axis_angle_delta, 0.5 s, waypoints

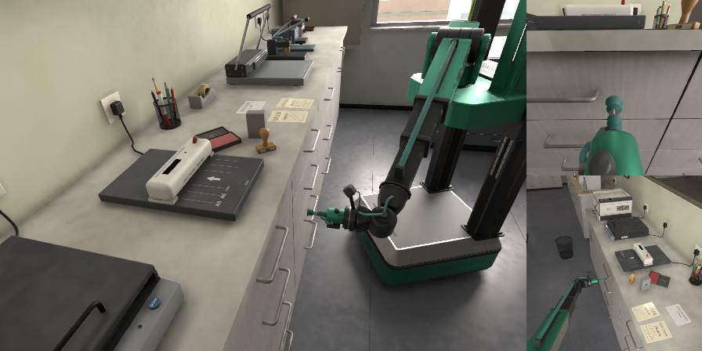R 709 429 110, 90 -43 0, -42 -88 23, 40. Camera 881 1060 692, -8 -82 -57, -99 15 -8

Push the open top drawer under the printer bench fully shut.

done
